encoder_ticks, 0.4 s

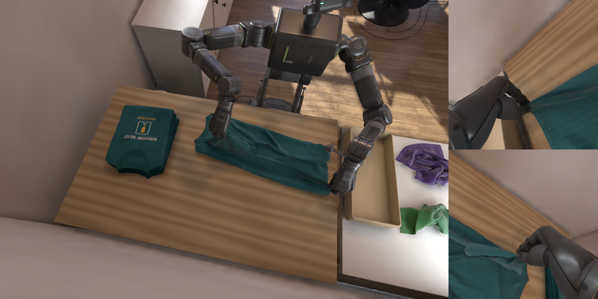R joints 117 54 -99 103 72 -75 60, 562 -260 184, -1 0 -100, 99 -14 -1, 0, tips 14 42 126, 22 53 126, 1 50 126, -12 47 122, -27 49 109. L joints 69 34 -42 83 43 -82 27, 649 242 87, 0 0 -100, -100 5 0, 0, tips 15 -37 126, 20 -51 126, 6 -51 126, -12 -47 122, -27 -49 109. Torso joints 210. Base. Camera 1006 -136 1070, -39 -11 -92, -24 97 -1
3384,2658,918,3223,2864,1198,2733,0,14,42,126,22,53,126,1,50,126,-12,47,122,-27,49,109,2831,2437,1569,2992,2539,1118,2352,0,15,-37,126,20,-51,126,6,-51,126,-12,-47,122,-27,-49,109,210,0,0,2048

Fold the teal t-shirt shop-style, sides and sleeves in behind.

3368,2592,925,3074,2884,1231,2653,0,20,83,104,18,27,114,5,39,120,-12,48,122,-27,49,109,2862,2404,1562,2914,2535,1139,2320,0,20,-78,105,19,-29,116,5,-41,120,-12,-48,122,-27,-50,109,210,0,0,2048
